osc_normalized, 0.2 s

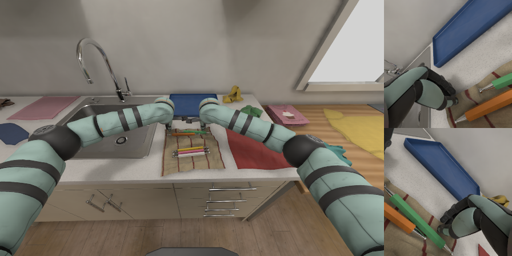R 626 -54 923, 1 1 -100, 100 -5 1, 4, tips 13 31 105, 18 47 106, 4 48 105. L 621 114 923, -1 -1 -100, -96 -27 1, 4, tips 13 -31 105, 18 -48 105, 3 -48 105. Base. Head 0 35. Camera 153 0 1363, 73 0 -68, 0 -100 0

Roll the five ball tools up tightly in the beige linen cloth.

[0.025, -0.011, 0.000, 0.000, 0.000, 0.000, 0.90, 0.000, 0.000, 0.000, 0.000, 0.000, 0.000, 0.000, 0.000, 0.000, 0.000, 0.000, 0.000, 0.000, 0.000, 0.000, 0.88, 0.000, 0.000, 0.000, 0.000, 0.000, 0.000, 0.000, 0.000, 0.000, 0.000, 0.000, 0.000, 0.000, 0.000]
